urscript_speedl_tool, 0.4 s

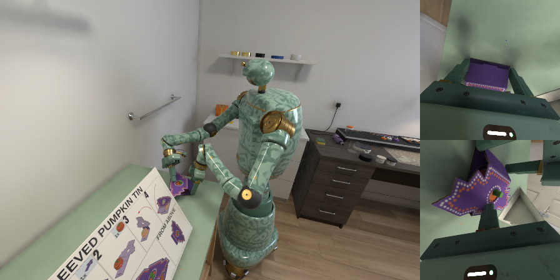R -144 602 769, 25 67 -69, 63 -66 -41, 0. L -45 635 767, -27 96 -4, 12 0 -99, 86. Base. Camera 657, 3 43 90, 100 -7 0

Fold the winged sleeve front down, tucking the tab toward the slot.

speedl(in_tool([0.000, 0.000, 0.000, 0.00, 0.00, 0.00]), a=5) # right
rq_move(255) # right
speedl(in_tool([0.002, -0.001, 0.004, 0.00, 0.00, 0.00]), a=5) # left
rq_move(69) # left
set_base([0.000, 0.000, 0.000])
